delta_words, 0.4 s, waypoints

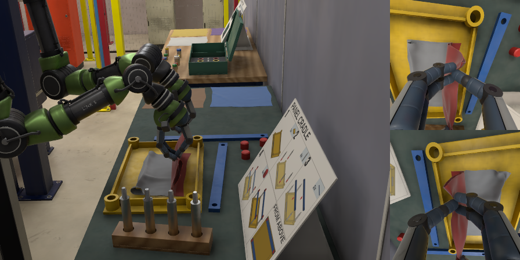R -72 544 1084, 8 100 0, -100 8 4, 0, tips 0 -3 142, 12 7 144, -12 6 144. L -64 544 1268, 8 100 0, 100 -8 -4, 0, tips 0 3 141, 12 -6 144, -12 -7 145. Base. Camera 668, -2 40 92, 100 4 0

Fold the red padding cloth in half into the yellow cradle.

R right 26 up 4 near 2 tipleft 4t500516490i500487494m500487494 L right 26 up 4 near 2 tipleft 4 open 1t500486492i500513494m500514493 B500500500
